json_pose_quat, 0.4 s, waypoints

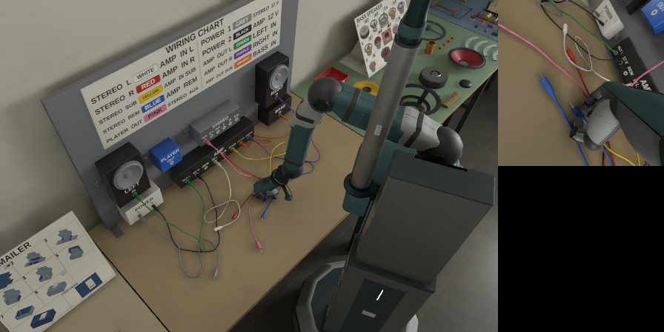R 60 489 -2, 16 -8 -98, -20 97 -11, 2, tips 18 34 107, 18 58 107, 6 43 74. Base. Camera -839 200 1326, 59 24 -77, 37 -93 0
{"arm": {"position": [0.060, 0.489, -0.002], "rotation": [0.075, -0.105, 0.990, -0.050], "gripper": 0.002, "thumb": [0.018, 0.034, 0.107], "index": [0.018, 0.058, 0.107], "middle": [0.006, 0.043, 0.074]}, "base": [0.000, 0.000, 0.000]}

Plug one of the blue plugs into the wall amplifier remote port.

{"arm": {"position": [0.060, 0.487, -0.005], "rotation": [0.046, -0.060, 0.996, -0.053], "gripper": 0.000, "thumb": [0.018, 0.035, 0.106], "index": [0.018, 0.057, 0.107], "middle": [0.006, 0.043, 0.070]}}
